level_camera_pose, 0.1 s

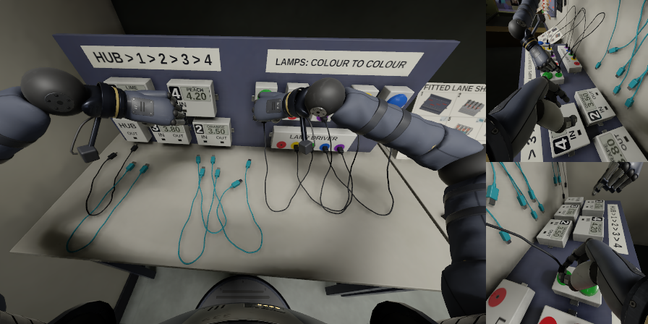R 69 298 458, 5 67 74, -100 0 7, 4, tips 15 34 124, 16 60 126, 6 45 62, -10 43 56, -22 42 51. L -188 263 388, 5 67 74, -100 0 7, 18, tips 15 -24 125, 15 -70 126, 7 -43 74, -10 -40 66, -22 -39 60. Base. Head 0 48. Camera 1322, 0 74 67, 100 0 0
R517574364505567574400500507004t500500500i500500500m500500500r500500500l500500500 L453566347505567574400500507018t500500500i500500500m500500500r500500500l500500500 B500500500 E500500

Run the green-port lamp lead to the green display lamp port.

R517575365505567574400500507000t502516495i503483494l501500500 Lt501500500i500499500
